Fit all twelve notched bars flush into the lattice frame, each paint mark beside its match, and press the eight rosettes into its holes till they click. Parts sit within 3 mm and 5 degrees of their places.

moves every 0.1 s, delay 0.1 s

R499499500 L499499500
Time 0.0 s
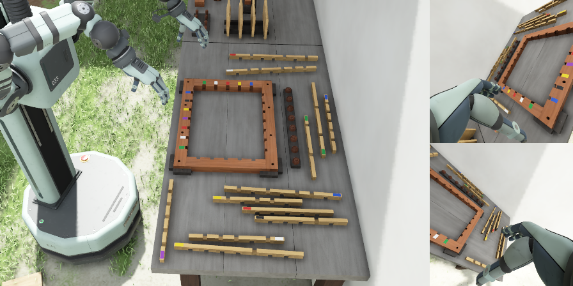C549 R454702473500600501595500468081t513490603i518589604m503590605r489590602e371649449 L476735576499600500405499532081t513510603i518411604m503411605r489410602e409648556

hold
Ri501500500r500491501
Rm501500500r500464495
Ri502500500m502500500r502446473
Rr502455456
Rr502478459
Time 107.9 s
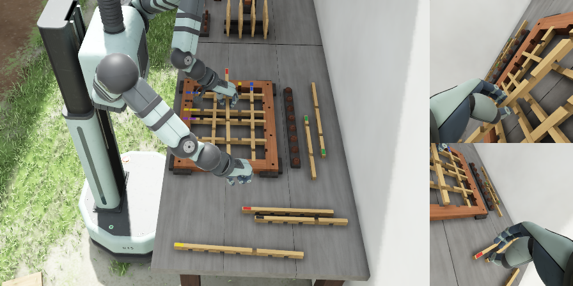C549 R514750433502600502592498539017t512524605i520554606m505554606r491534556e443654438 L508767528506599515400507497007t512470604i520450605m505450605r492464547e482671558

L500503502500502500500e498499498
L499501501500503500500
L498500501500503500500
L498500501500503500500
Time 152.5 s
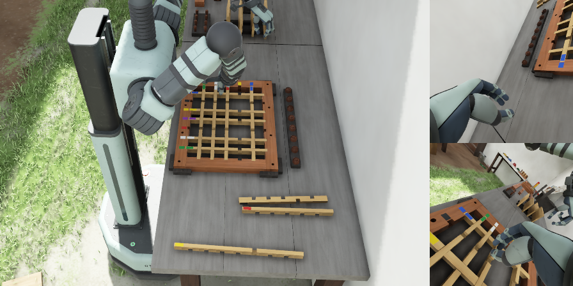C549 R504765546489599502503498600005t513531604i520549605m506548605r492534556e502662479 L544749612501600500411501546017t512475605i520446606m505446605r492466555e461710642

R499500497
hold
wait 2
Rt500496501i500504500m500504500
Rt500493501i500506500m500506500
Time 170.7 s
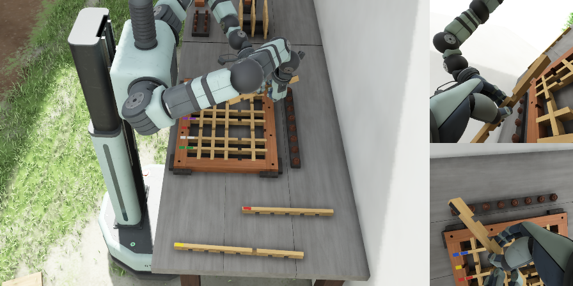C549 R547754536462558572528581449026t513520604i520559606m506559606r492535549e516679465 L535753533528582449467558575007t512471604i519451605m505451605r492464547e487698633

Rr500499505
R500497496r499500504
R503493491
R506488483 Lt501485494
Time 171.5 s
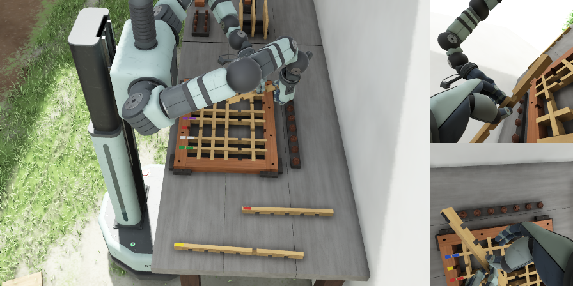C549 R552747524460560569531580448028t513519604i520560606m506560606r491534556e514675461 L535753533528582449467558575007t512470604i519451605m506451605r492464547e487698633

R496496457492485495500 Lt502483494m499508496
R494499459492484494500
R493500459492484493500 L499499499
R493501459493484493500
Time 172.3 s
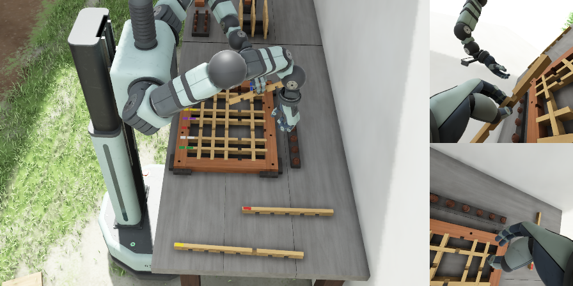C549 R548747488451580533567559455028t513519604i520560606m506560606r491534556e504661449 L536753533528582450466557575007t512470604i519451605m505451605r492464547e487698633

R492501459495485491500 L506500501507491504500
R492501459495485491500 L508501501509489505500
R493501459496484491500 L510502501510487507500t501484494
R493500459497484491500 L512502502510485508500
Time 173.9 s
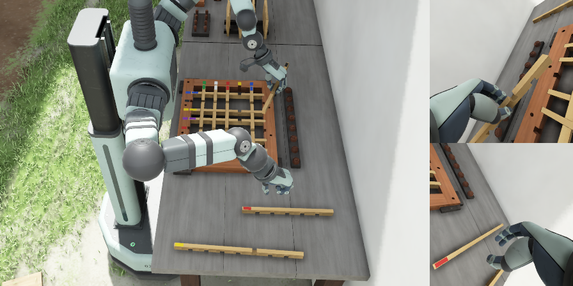C549 R540750424491600498596509525028t513519604i520560606m506560606r491534556e459678396 L550758539502600500407502538007t512470604i519451605m505451605r492464547e504665598

R494499475501491494500e488559485 L495499502500485500500
R494501476502491495500 L493501503500482500500
R495500481502493496500 L493501505500481500500
R496500488500495497500 L493501505500480500500i500507498
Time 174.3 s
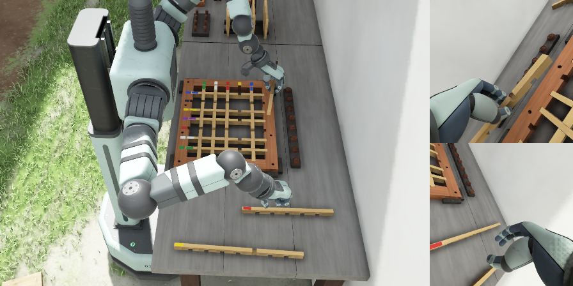C549 R538750413499600500593501537028t513519604i520560606m506560606r491534556e454704388 L548758540501600501401501516007t512470604i519451605m505451605r492464547e505662590

L493501505499480500500
L493500504499480500500
R499499502500500500500 L493500504500480500500t501485494
L492501505500480500500t501486495i499506498m500507497
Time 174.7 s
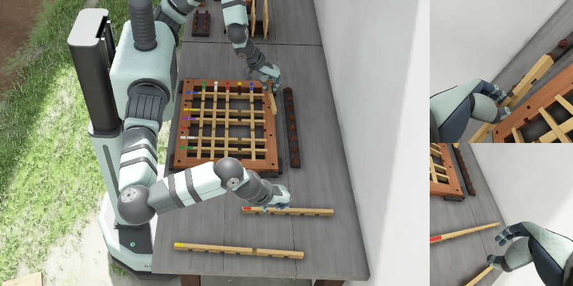C549 R538750411501600500592499540028t513519604i520560606m506560606r491534556e453709388 L546759542501600501401501487007t512470604i520451605m505451605r492464547e505659578

L492501504500480499500
L493500504500480500500t501487495
L493500504500480500500i499505498
L490501505499480500500t501488496m499507497
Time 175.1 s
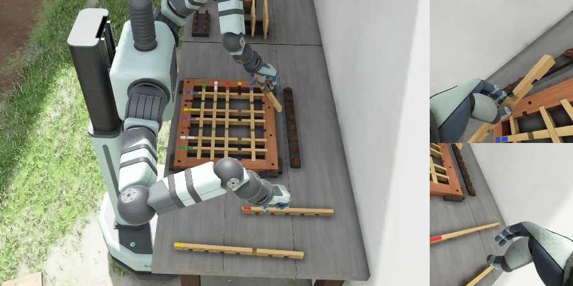C549 R538750411501600500592499540028t513519604i520560606m506560606r491534556e453709388 L543759543500600501409501459007t512470604i521451605m506450605r492464547e505658567

L487501504499480499500t501487495
L484501503499481499500t501485494i499506498m499508496
L481501502498481499500t502484494
L480500502498480498500t502483494i498507498m499509496e501503488
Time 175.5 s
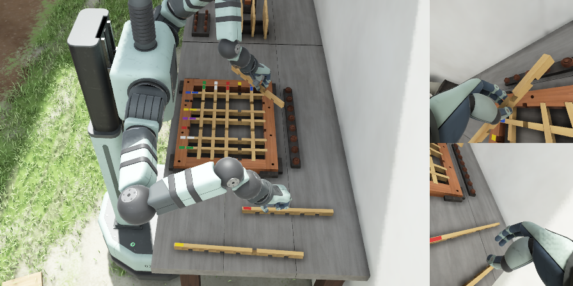C549 R538750411501600500592499540028t513519604i520560606m506560606r491534556e453709388 L536760544502600500426501432007t512470604i521451605m505450605r492464547e505658558

L480500503498480498500t502482493i498508497
R499499501 L480501503498480498500
L480501502498481498500t502483494e493498484
L479501502499481498500e490496482
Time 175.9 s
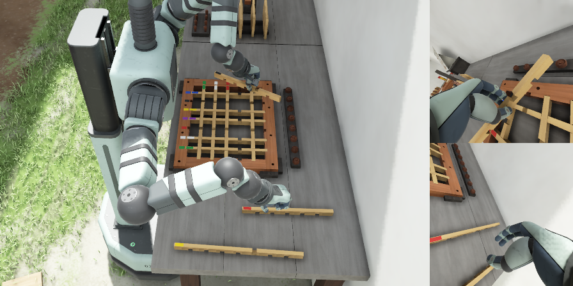C549 R538750411501600500592499540028t513519604i520560606m506560606r491534556e453709388 L529760545505600498449501414007t512470604i520451605m504451605r492464547e504658553

L479500502499480498500
L480500502499480498500t502484494i499507498m500508496
L481501502499481498500t502485495
L481501502499482498500t502486495i499506498m501507497
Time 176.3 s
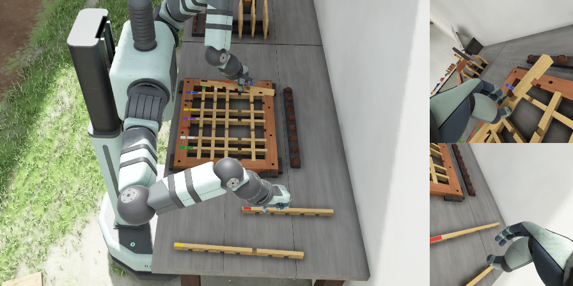C549 R538750411501600500592499540028t513519604i520560606m506560606r491534556e453709388 L520760545509600499475501403007t512470604i521451605m504451605r492464547e502658550

L483502502499484498500t501487495
L486504502500487498500t501488495i499505498m500506497
L490509501500491499500t501488496
L494509501
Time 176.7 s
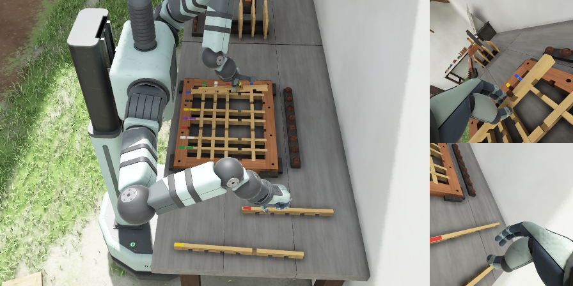C549 R538750411501600500592499540028t513519604i520560606m506560606r491534556e453709388 L515762545512599501493501400007t512471604i521451605m505450605r492464547e503659549

L498505501500498500500t502484494i498507497m500508496
L499501501t502482493i498508497m500509496
hold
Lt502481492i498508497m499510495
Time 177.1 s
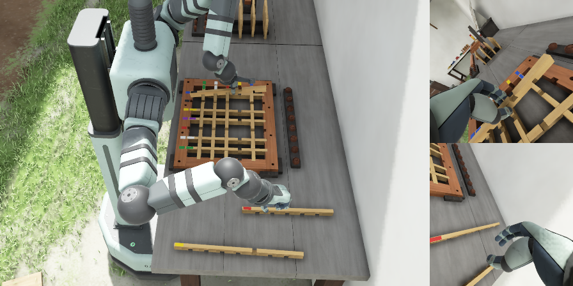C549 R538750411501600500592499540028t513519604i520560606m506560606r491534556e453709388 L514764545512599501496501400007t512470604i520451605m506451605r492464547e505661547

Li498509497
hold
hold
hold
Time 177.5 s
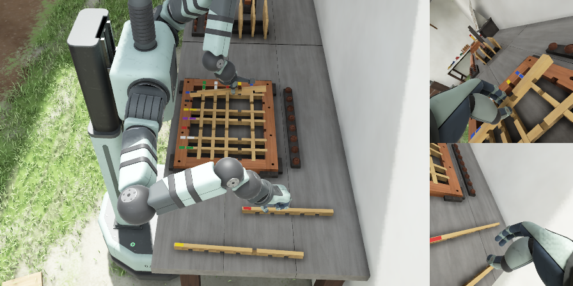C549 R538750411501600500592499540028t513519604i520560606m506560606r491534556e453709388 L514764545512599501496501400007t512470604i520451605m505451605r492464547e505661547

R499499502 L500500503t502483494m499510496
R499499503 Li499509497m499509496
Lt502484494i499508497m500509496
Lt502484494m500508496
Lt502486495i499506498m500507497
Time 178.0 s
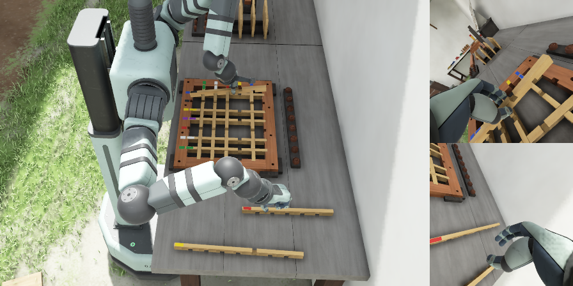C549 R538750412501600500592499540028t513519604i520560606m506560606r491534556e453709388 L515764546512599501496501400007t512470604i520451605m504451605r492464547e505661548

Lt502487495
Lt502487496i499505498
Lt502488496m500506497
Lt502487496m500507497
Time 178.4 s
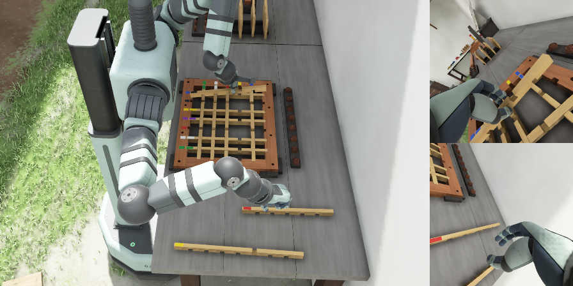C549 R538750412501600500592499540028t513519604i520560606m506560606r491534556e453709388 L515764546512599501496501400007t512471604i520451605m505451605r492464547e505661548

hold
Lt501486495i499507498
hold
L499500501
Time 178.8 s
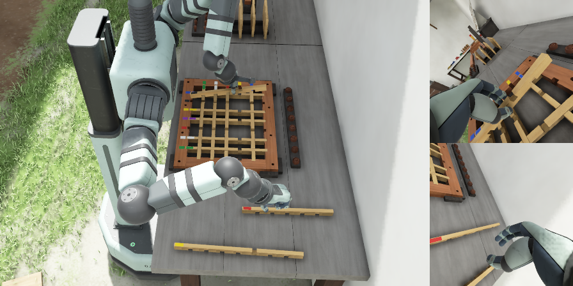C549 R538750412501600500592499540028t513519604i520560606m506560606r491534556e453709388 L515764546512599501496501400007t512471604i521451605m505451605r492464547e505661548

L499504501503503500500
L498510501507506499500t502488496i498505498
L498513500506506499500m500506497
L498514500t501489496
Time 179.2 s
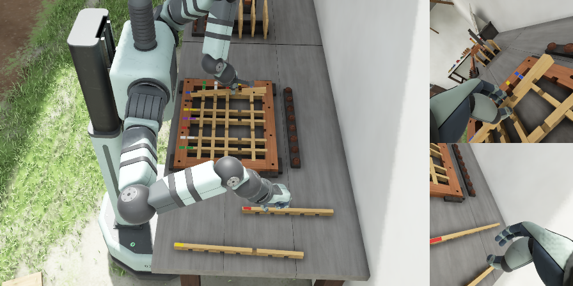C549 R538750412501600500592499540028t513519604i520560606m506560606r491534556e453709388 L514766546512599505492506401007t512471604i521451605m505451605r492464547e505664543

L499510501501500500500
L499505502500498500500t501488496i499506498
L499502501500497500500t502485495i499507498m499507497
L499501500500496500500t502483494i499508497m499508496
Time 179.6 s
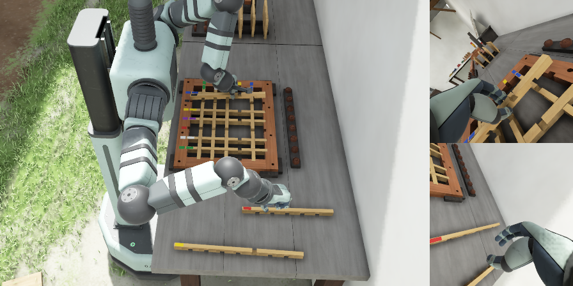C549 R538750412501600500592499540028t513519604i520560606m506560606r491534556e453708388 L514770546512599508491509401008t512471604i520451605m505451605r492464547e506668539

L500501500500496500500
L500500501499496500500t502484494
L499500501499496500500t502485495i499507498
L499500501500496500500
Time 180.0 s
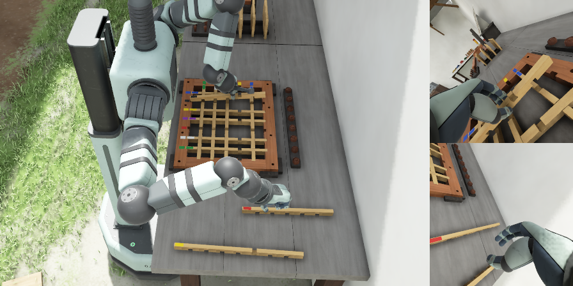C549 R538750412501600500592499540028t513519604i520560606m506560606r491534556e453709388 L514771546511599508497508400007t512471604i520451605m504451605r492464547e507668540

L499500501500496500500
L499500501500496499500t501486495i498506498m500507497
L499500501500496500500t501487495m500506497
L499500501500496500500t502488496i499505498
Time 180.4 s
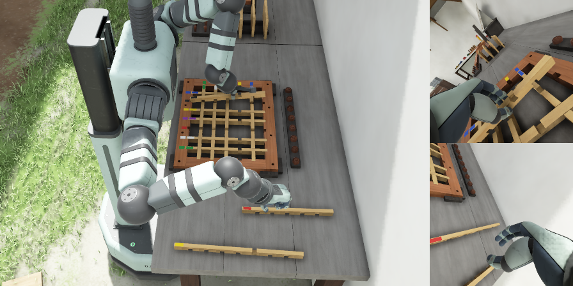C549 R538750412501600500592499540028t513519604i520560606m506560606r491534556e453709388 L514771546512599509503509400007t512471604i520451605m504451605r492464547e508669540

hold
hold
Lt503487495m500507497
Lt503486495i499506498m500508497
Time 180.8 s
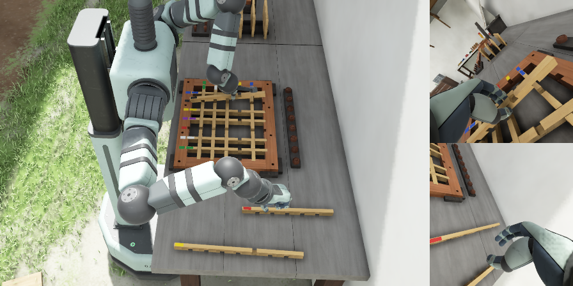C549 R538750412501600500592499540028t513519604i520560606m506560606r491534556e453709388 L514771546511599509506509401008t511471604i520451605m505450605r492464547e508669540

hold
Lt503485495m500509496
L499500501
L499502501498502502500
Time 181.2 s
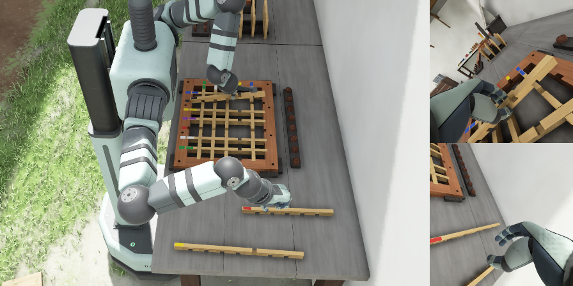C549 R538750412501600500592499540028t513519604i520560606m506560606r491534556e453709388 L514771546511599509506509401007t512471604i521451605m505450605r492464547e508669540

L499505502496505504500t502486495m499508496
L500509503496505506500t502487495
L501511503498504509500t502487496i498505498
L502510502500503509500m500507497
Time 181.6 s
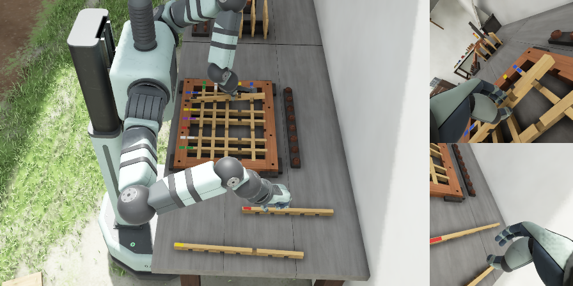C549 R538750412501600500592499540028t513519604i520560606m506560606r491534556e453709388 L514773546506600505500505400007t512471604i521451605m505451605r492464547e510670543

L501507502500501507500t502486495i498506498
L500505501500500505500
L499503501500500503500
L499502501500500502500
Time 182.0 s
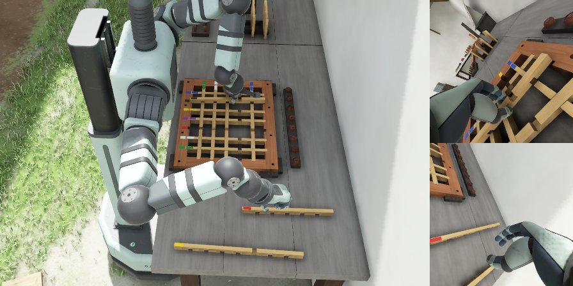C549 R538750412501600500592499540028t513519604i520560606m506560606r491534556e453709388 L515777546495600505497504400007t512470604i519450605m505450605r492464547e512673543

L499502500500501501500
L499501499500502501500
L499501498
L499501498500501501500
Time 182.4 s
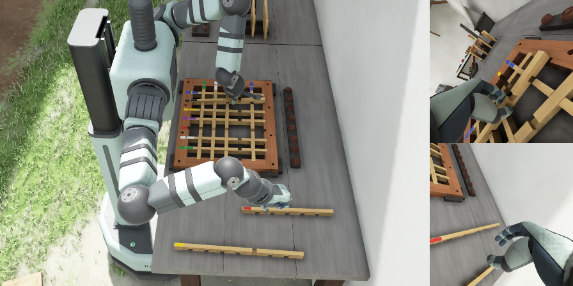C549 R538750412501600500592499540028t513519604i520560606m506560606r491534556e453709388 L515778546493600505496505400007t513470604i519450605m506450605r492464547e512673543

L499501498500502501500
L499501498
L499501498t501488496i499508497m499508496
L499501500
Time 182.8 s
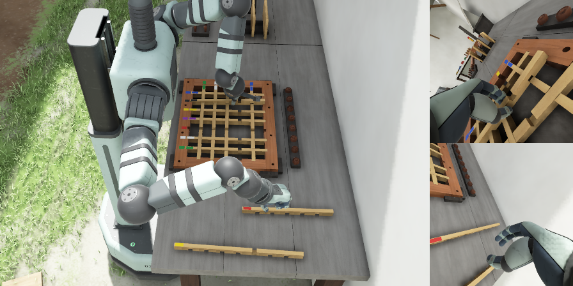C549 R538750412501600500592499540028t513519604i520560606m506560606r491534556e453709388 L515778546492600505494505400007t513470604i519450606m506450606r492464547e512673542

L500502502499498499500t501487496i499509497m499510496
Lt501486495i499509497m499510495
L500500502
Lm500508496
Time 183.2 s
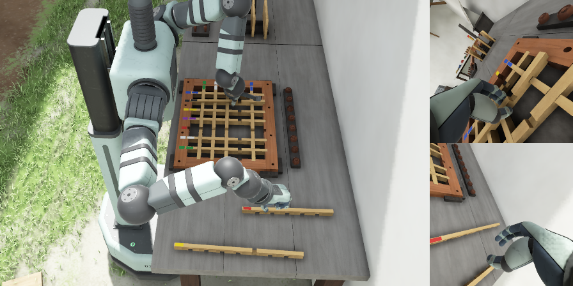C549 R538750412501600500592499540028t513519604i520560606m506560606r491534556e453709388 L515779546493600505495504400007t512470604i520451605m505451605r492464547e512674543

Lt501486495i499507497
hold
Lt501487496i499506498
Lt501487495
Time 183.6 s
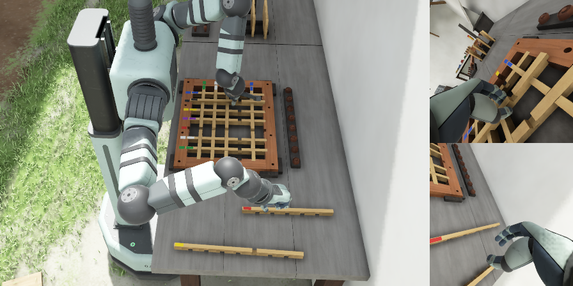C549 R538750412501600500592499540028t513519604i520560606m506560606r491534556e453709388 L515779546493600505495504400007t512470604i520451605m505451605r492464547e512674543

L499502501500500499500t501486495i499507498
L500504501
L500505501500500499500
L500505501t501487496i499506498m499507497
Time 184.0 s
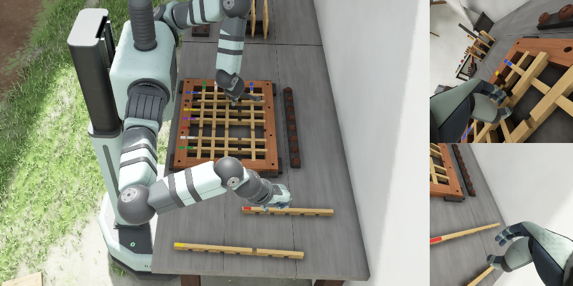C549 R538750412501600500592499540028t513519604i520560606m506560606r491534556e453709388 L515780546494600505496504400007t512471604i521451605m505451605r492464547e513675542

L500505501
R499499501 L500504501t501488496
L499503501i498505498m500506497
hold
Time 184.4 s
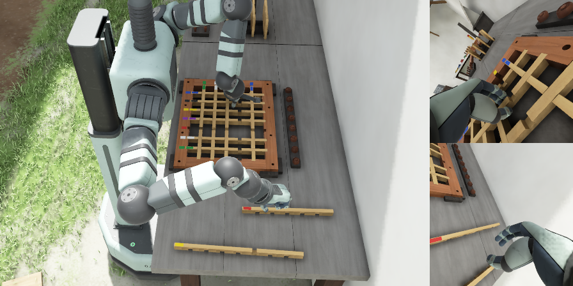C549 R538750412501600500592499540028t513519604i520560606m506560606r491534556e453708388 L515781546494600505496505400007t512471604i520451605m505451605r492464547e513676541

hold
Lt501489497
Lt501495498i500502499m500502499
Lt500501500i501500500m500500501
Li500499500m500499500
Lt500501500i500499500m500499500
Li500499500m500499499
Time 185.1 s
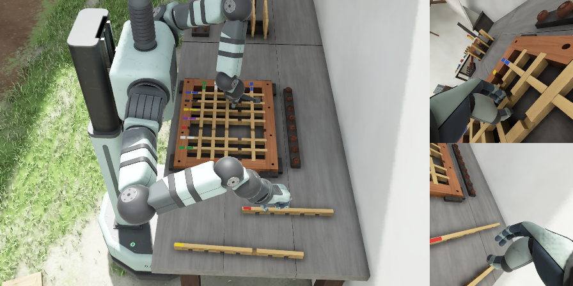C549 R538750412501600500592499540028t513519604i520560606m506560606r491534556e453708388 L515782546494600505496504400010t512472604i520450605m505450605r492464547e513676541

Lt500502500i500497500m500498500
Lt500503500i500497500m500497500
hold
Lt501502500r500501504
L499499501i500499500r500502505
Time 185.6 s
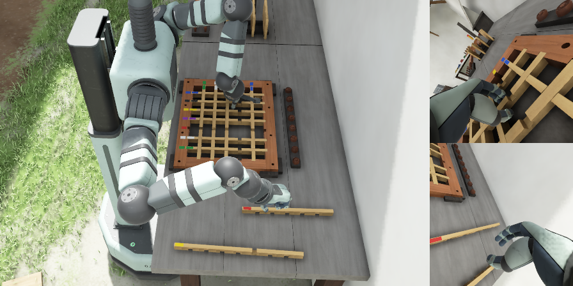C549 R538750412501600500592499540028t513519604i520560606m506560606r491534556e453709388 L515782546494600505496504400016t511475604i520447605m505447605r492464547e513677541

L499494501t501500500m500499500r500502506
L499486501r500501504
L499478501r500500503
L500473501r500500502
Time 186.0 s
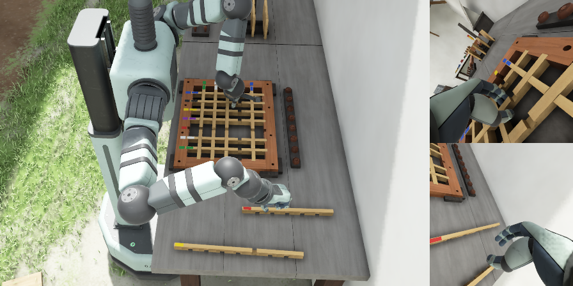C549 R538750412501600500592499540028t513519604i520560606m506560606r491534556e453709388 L515780546494600505496504400018t512476604i520446605m505446605r492466553e512674542

L499472501
L499474500r500500501
L499483501
L499493501
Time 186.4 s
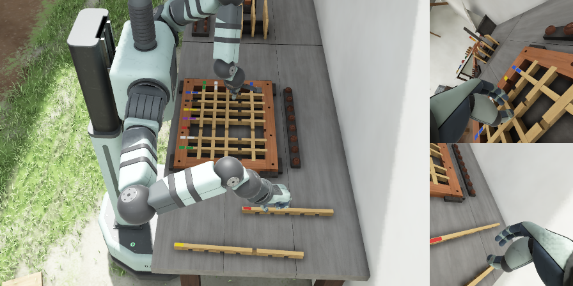C549 R538750412501600500592499540028t513519604i520560606m506560606r491534556e453709388 L515767546494600505495504400018t512476604i520446605m505446605r492466555e507664546

hold
hold
B497500500
B486500500
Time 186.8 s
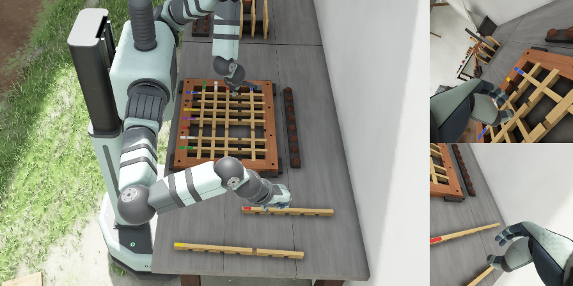C549 R538750412501600500592499540028t513519604i520560606m506560606r491534556e453709388 L515767546494600505496504400018t512476604i520446605m505446605r492466555e507664546

B471500500
B459500500
B457499499
B466499499
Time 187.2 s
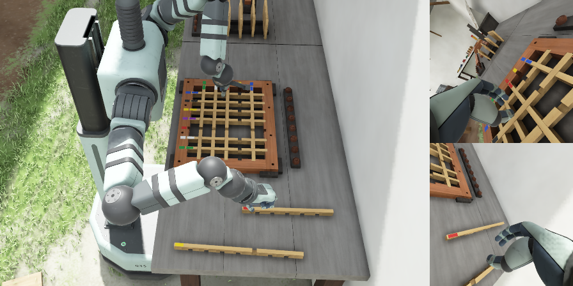C549 R525750412501600500592499540028t513519604i520560606m506560606r491534556e442710388 L502767546494600505496504400018t512476604i520446605m505446605r492466555e496664547

B483500500
hold
hold
L503501501
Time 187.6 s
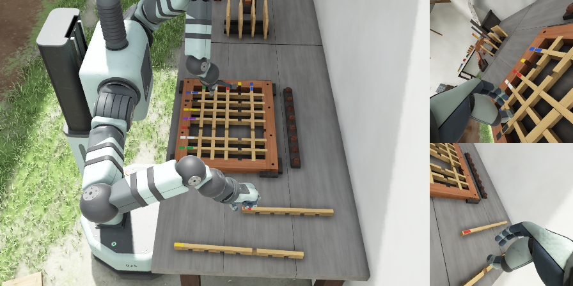C549 R519750412501600500592499540028t513519604i520560606m506560606r491534556e433708388 L496767547494600505496504400018t512476604i520446605m505446605r492466555e488664547

hold
hold
hold
hold
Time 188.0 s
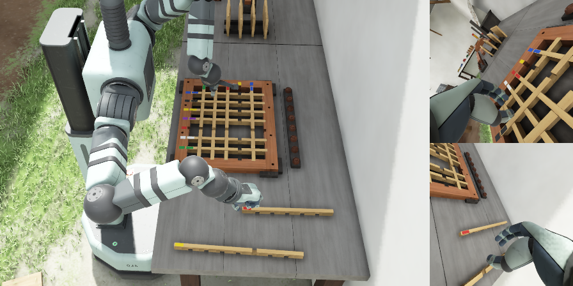C549 R518750412501600500592499540028t513519604i520560606m506560606r491534556e434709388 L496767546494600505495504400018t512476604i520446605m505446605r492466555e488664547

hold
hold
hold
R499502498500494500500t500503500i500496499m500496499 L505498506500505500500
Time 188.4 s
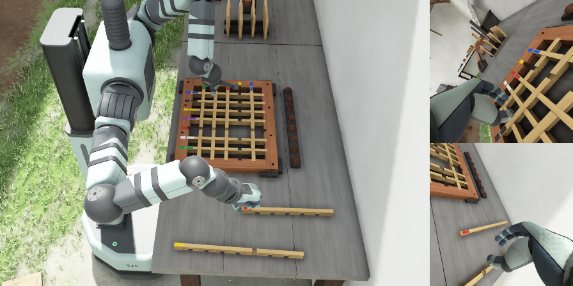C549 R519750412501600500592499540028t513519604i520560606m506560606r491534556e433709388 L496767547494600505495504400018t512476604i520446605m505446605r492466555e488664547

R500506495500488500500t500505500i500494500m500495500 L513496512500510500500
R501511491500481500500 L521495518499515499500
R502514488500474500500i499499500m500498500e512478502 L527493524499520499500
R502518485500468500500t501514496i499494498m499493497r500500498 L535491530499526499500
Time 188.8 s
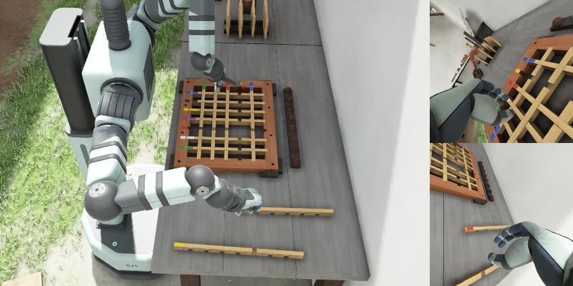C549 R519755408501600500578499562019t513523604i520555605m506555606r491534556e436703389 L504765553496600505475504403018t512476604i520446605m505446605r492466555e486661551

R503521484501464500500t500501500i500499500m500499500r500499500 L541490534499530499500
R503522482501462499500t500506498i500496499m500496498r500500499 L544490536499532499500
R503522482500462499500t499494502i500502501m500503501r500500501 L543490537499533500500
R502523484500466499500 L539489539499535500500
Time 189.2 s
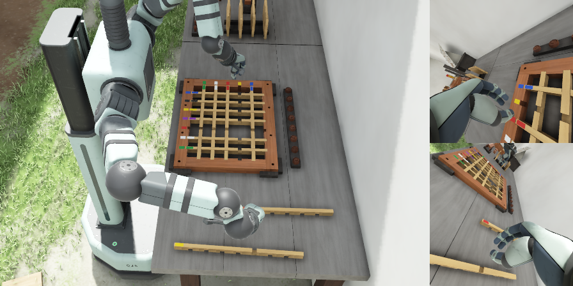C549 R521763401501600501542499591010t513529603i520552605m505552604r491534555e448692393 L520762566498600504440502420018t512476604i520446605m505446605r492466555e485657562

R502523488500473500500 L533488541499536500500
R500521493500483500500 L521488542499535500500
R498518497500492500500i500501500 L510488542500535500500e461504579
R497510499 L498488543500536500500e449505568
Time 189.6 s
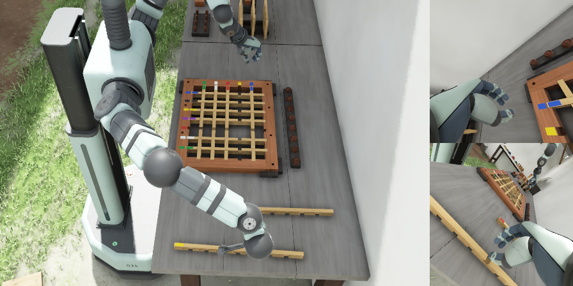C549 R522774396500600501508499600017t512525605i520554605m505554605r491534555e468693401 L532757585500600503406500465018t512476604i520446605m505446605r492466555e473655601

R498503500 L491488543499536500500e443511562
R499499500500500499500 L488490539499533501500e451511544
L489493535499530501500e473494507
R500500500 L490492532500528501500e491484486
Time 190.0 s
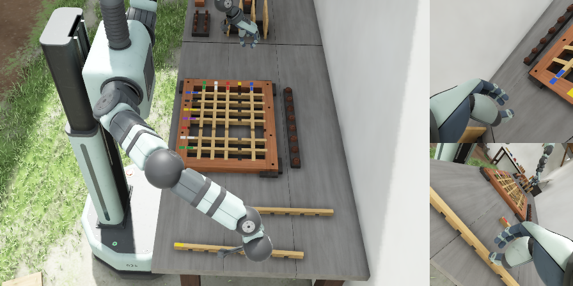C549 R521774396501600501507499600017t512524605i520554605m505554605r491534555e468693401 L528753601500600500401500512018t512476604i520446605m505446605r492466555e453657617

L491490530501526500500e498489489
L492492526500522500500e501498497
L493495521499517500500e505501498
L495497513500511500500e506501498
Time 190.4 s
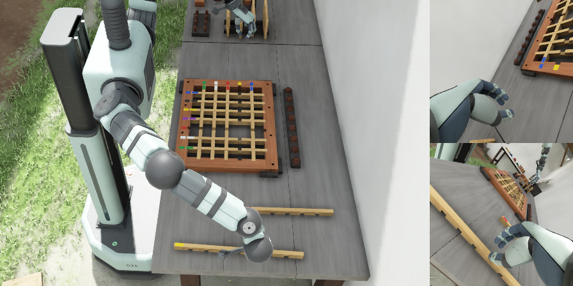C549 R521775395501600501507499600017t512524605i520554605m505554605r491534555e468693401 L526749611500600501408500540018t512476604i520446605m505446605r492466555e452654614

L497499506e505500498
L499499501e503500499
hold
hold
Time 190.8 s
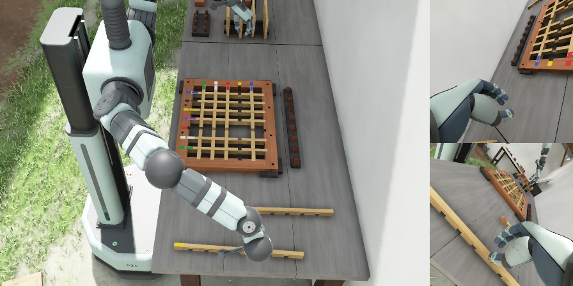C549 R521775396501600501507499600017t512524605i520554605m505554605r491534555e468693401 L525749613500600501411500546018t512476604i520446605m505446605r492466555e453654613

hold
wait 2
L499500499
hold
hold
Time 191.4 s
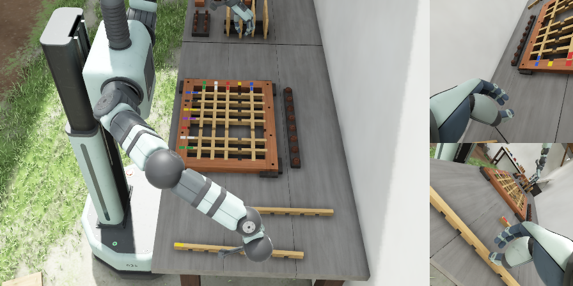C549 R521775396501600501507499600017t512524605i520554605m505554605r491534555e468693401 L525749613500600501411500546018t512476604i520446605m505446605r492466555e453654613

hold
R498506500
R498513499500500501500
R498517499
